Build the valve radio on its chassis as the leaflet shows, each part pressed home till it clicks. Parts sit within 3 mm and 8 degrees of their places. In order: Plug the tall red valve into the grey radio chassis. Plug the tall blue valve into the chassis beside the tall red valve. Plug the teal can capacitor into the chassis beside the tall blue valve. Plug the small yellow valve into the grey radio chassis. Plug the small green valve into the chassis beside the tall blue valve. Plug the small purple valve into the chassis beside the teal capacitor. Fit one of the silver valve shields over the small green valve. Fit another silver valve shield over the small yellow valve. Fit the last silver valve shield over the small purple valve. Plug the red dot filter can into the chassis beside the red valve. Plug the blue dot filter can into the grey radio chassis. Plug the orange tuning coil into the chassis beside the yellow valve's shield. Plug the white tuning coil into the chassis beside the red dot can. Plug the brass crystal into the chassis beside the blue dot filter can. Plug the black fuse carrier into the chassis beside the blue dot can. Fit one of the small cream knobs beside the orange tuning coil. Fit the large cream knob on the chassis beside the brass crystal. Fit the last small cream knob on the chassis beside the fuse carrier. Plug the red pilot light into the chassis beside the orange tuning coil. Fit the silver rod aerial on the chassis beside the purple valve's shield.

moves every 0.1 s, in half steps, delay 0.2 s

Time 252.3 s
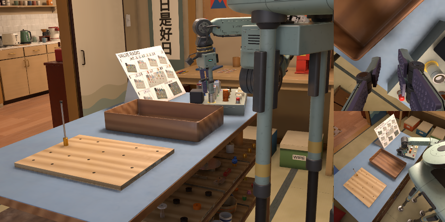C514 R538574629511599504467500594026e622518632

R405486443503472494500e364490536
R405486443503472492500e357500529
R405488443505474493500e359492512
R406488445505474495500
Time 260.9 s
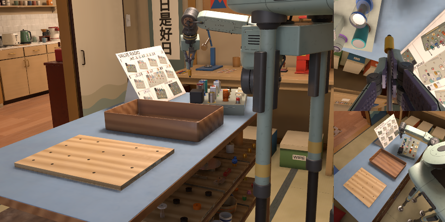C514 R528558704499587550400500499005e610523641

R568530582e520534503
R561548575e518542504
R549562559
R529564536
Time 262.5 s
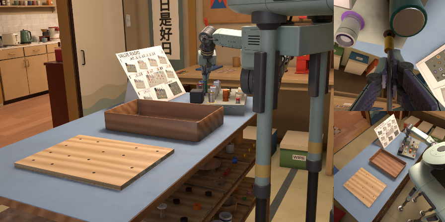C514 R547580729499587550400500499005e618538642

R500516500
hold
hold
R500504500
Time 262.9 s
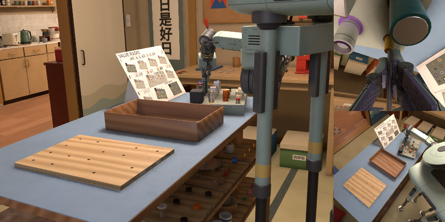C514 R548582729499586551400500499005e618540642

R500498500
hold
R500496500
hold
hold
R500496500500500500520
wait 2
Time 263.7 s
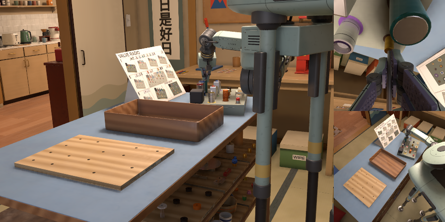C514 R548582729499587550400500499005e618539642

R500502500
hold
hold
hold
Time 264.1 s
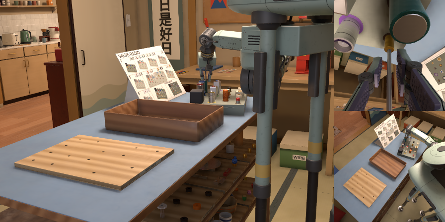C514 R547582729499586550400500499026e618539642

hold
R501484490
R501464480
R500440468
R500426458
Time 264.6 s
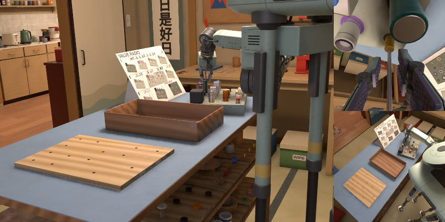C514 R548580728499586550400500499026e618539642

R500420454e512466483
R500422454498500500530e508466485
R500420454
R502426458
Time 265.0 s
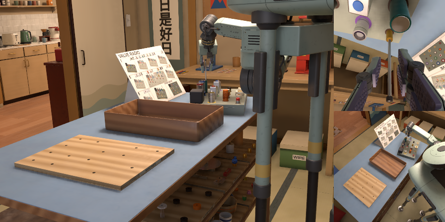C514 R548564719499586551400500499026e621531638

R500452472
hold
hold
hold
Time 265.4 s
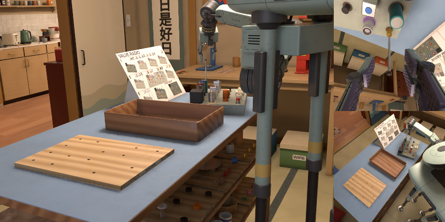C514 R548551711499586550400500499050e622524635

hold
hold
R500500500
hold
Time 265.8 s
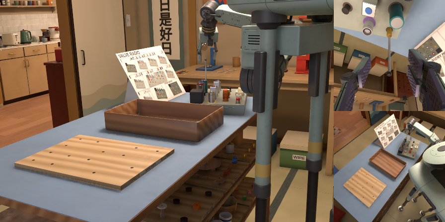C514 R548551712499587550400500499056e622524635

hold
hold
hold
hold
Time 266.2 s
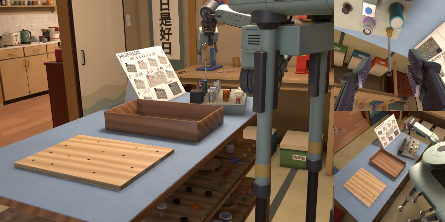C514 R548551712499587550400500499056e622524635

done
